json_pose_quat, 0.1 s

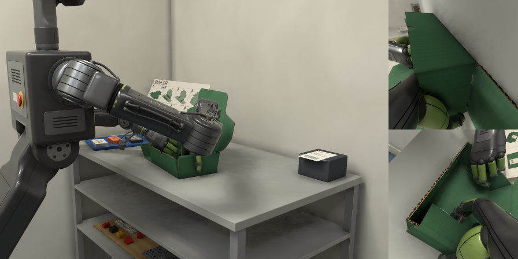R 466 -67 24, -1 -18 -98, 9 98 -18, 62, tips 15 8 124, 24 87 125, 6 83 125, -10 41 63, -21 40 57. L 513 126 32, 84 -1 -55, 7 99 9, 23, tips 15 -27 125, 23 -65 125, 7 -65 125, -10 -40 66, -21 -39 60. Base. Camera -295 -1203 442, 55 81 -20, 83 -56 0
{"right": {"position": [0.466, -0.067, 0.024], "rotation": [0.001, -0.043, -0.995, 0.090], "gripper": 0.062, "thumb": [0.015, 0.008, 0.124], "index": [0.024, 0.087, 0.125], "middle": [0.006, 0.083, 0.125], "ring": [-0.010, 0.041, 0.063], "little": [-0.021, 0.040, 0.057]}, "left": {"position": [0.513, 0.126, 0.032], "rotation": [0.475, 0.052, 0.878, 0.022], "gripper": 0.023, "thumb": [0.015, -0.027, 0.125], "index": [0.023, -0.065, 0.125], "middle": [0.007, -0.065, 0.125], "ring": [-0.010, -0.040, 0.066], "little": [-0.021, -0.039, 0.060]}, "base": [0.000, 0.000, 0.000]}

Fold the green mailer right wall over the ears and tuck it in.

{"right": {"position": [0.465, -0.069, 0.016], "rotation": [0.005, -0.045, -0.994, 0.097], "gripper": 0.061, "thumb": [0.015, 0.009, 0.125], "index": [0.023, 0.086, 0.125], "middle": [0.006, 0.085, 0.125], "ring": [-0.010, 0.041, 0.060], "little": [-0.021, 0.040, 0.055]}, "left": {"position": [0.513, 0.127, 0.030], "rotation": [0.477, 0.054, 0.877, 0.020], "gripper": 0.018, "thumb": [0.015, -0.029, 0.124], "index": [0.023, -0.060, 0.125], "middle": [0.007, -0.062, 0.125]}}
